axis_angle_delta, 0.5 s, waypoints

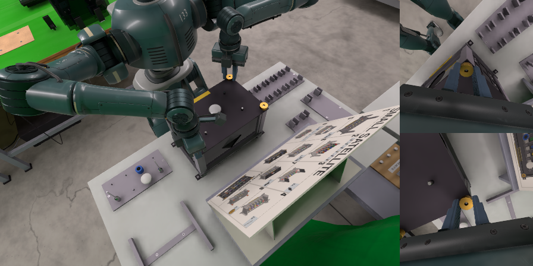R 445 -144 193, 3 3 -100, 97 -24 2, 24. L 271 128 193, 0 0 -100, 83 56 0, 24. Base. Camera 731 -255 763, -49 23 -84, 57 81 -11

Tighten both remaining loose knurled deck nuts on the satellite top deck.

right position: 0.0 0.0 0.2; gripper: 3.9
left position: 0.0 0.0 0.0; rotation: 0.05 -0.05 -1.00 0.5; gripper: 0.0
base: 0.0 0.0 0.0
